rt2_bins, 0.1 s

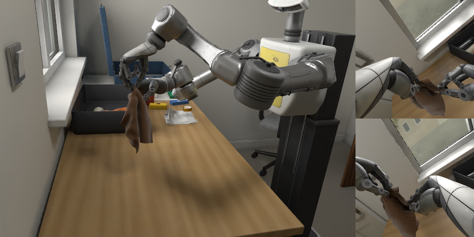R 674 84 233, 39 85 -35, 91 -42 1, 0, tips 18 45 134, 27 54 136, 7 51 134, -11 45 63. L 700 140 302, 0 0 -100, -100 9 0, 0, tips 18 -46 132, 25 -62 135, 7 -59 135, -11 -46 60. Base. Camera 791 1065 551, -24 -90 -36, -97 23 5

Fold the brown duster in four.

0 128 128 128 128 128 128 254 128 128 128 128 128 128 128 128 128 128 128 127 128 128 128 128 128 128 255 128 128 128 128 128 128 128 128 128 128 128 128 128 128 128
